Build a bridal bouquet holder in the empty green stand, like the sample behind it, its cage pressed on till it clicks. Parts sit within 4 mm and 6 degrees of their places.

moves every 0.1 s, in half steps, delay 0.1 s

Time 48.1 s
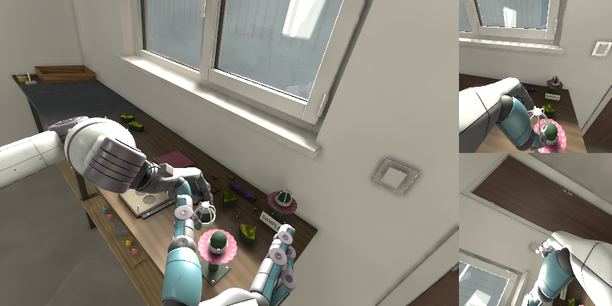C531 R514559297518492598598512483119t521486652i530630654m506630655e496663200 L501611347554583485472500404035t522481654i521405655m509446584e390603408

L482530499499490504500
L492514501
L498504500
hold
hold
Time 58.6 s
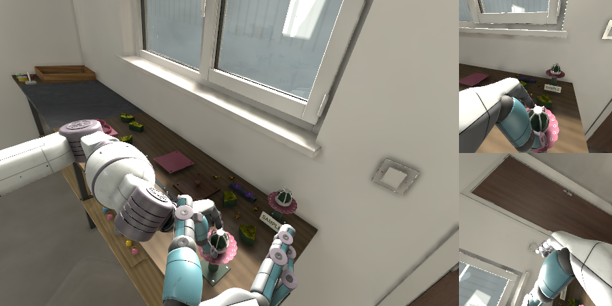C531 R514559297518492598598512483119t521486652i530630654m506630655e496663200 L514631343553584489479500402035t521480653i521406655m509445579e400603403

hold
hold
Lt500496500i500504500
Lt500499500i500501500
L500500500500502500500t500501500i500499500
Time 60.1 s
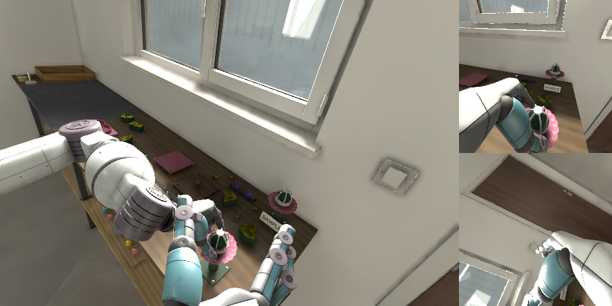C531 R514559297518492598598512483119t521486652i530630654m506630655e496663200 L514631343553584488479500402046t521488653i521397655m509446591e400603403

L483474503m500500501e487480506
L470456507e478476510
L456446511e469472513
L443442512
L435446513
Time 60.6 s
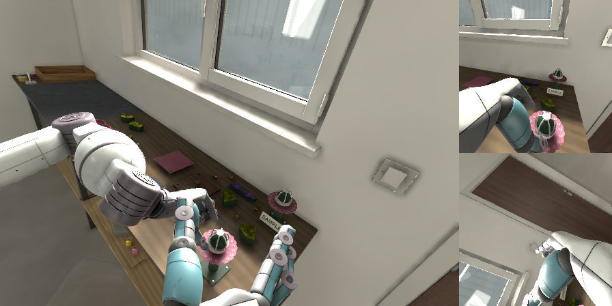C531 R514559297518492598598512483119t521486652i530630654m506630655e496663200 L507621345553584489479500402046t521488653i521397655m509446592e395598405

L431456514
L432464515
L443474514e455486514
L458482511e463488512
L473488505e477488506
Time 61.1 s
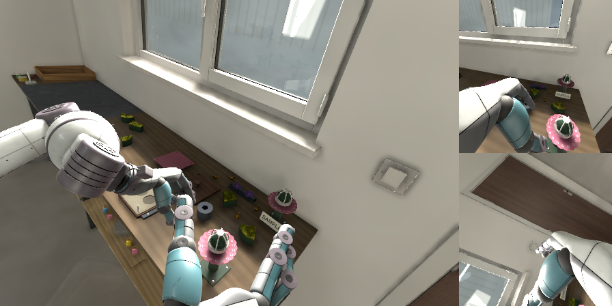C531 R514559297518492598598512483119t521486652i530630654m506630655e496663200 L490611349553584489479500402046t521488653i521397655m509446592e382594410

Le491496503
L500498502
hold
hold
hold
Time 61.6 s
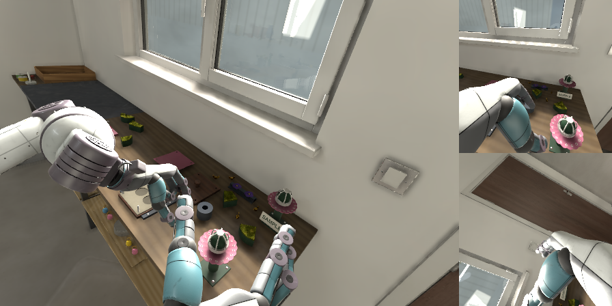C531 R514559297518492598598512483119t521486652i530630654m506630655e496663200 L487610349553584488479500402046t521488653i521397655m509446592e379593411

hold
hold
hold
hold
hold
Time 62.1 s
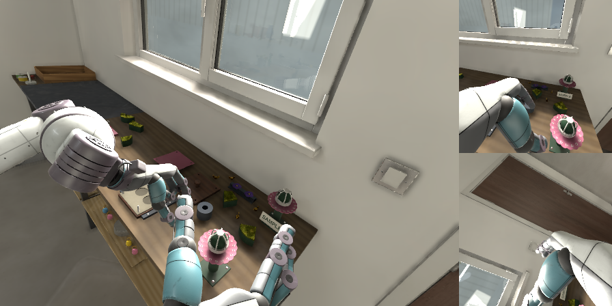C531 R514559297518492598598512483119t521486652i530630654m506630655e496663200 L487610349553584488479500402046t521488653i521397655m509446592e379593411

hold
hold
hold
hold
hold
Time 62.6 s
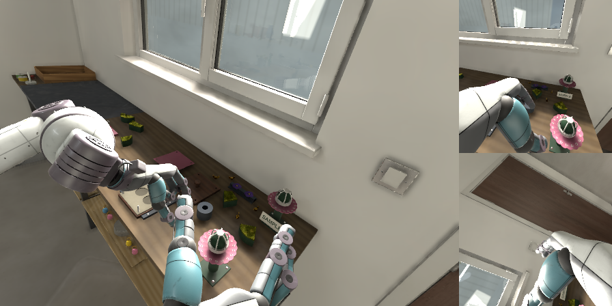C531 R514559297518492598598512483119t521486652i530630654m506630655e496663200 L487610349553584488479500402046t521488653i521397655m509446592e379593411

hold
hold
hold
hold
hold
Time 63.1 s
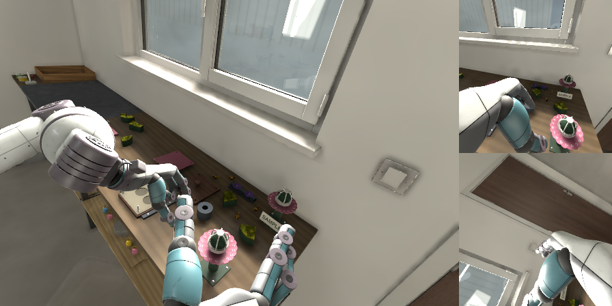C531 R514559297518492598598512483119t521486652i530630654m506630655e496663200 L487610349553584488479500402046t521488653i521397655m509446592e379593411

done
